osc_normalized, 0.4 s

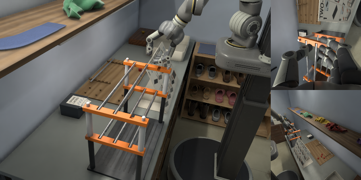R 446 300 388, 49 -2 -87, -87 2 -49, 22, tips 0 -23 176, 30 21 178, 0 22 178, -30 21 178. Base. Camera 262 1267 820, 22 -81 -54, -95 -30 5

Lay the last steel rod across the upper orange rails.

[0.191, -0.557, -0.107, 0.001, 0.046, 0.021, 0.72, 0.000, 0.000, 0.000, 0.000, 0.000, 0.000, 0.000, 0.000, 0.000, 0.000, 0.000, 0.000, 0.000, 0.000, 0.000]
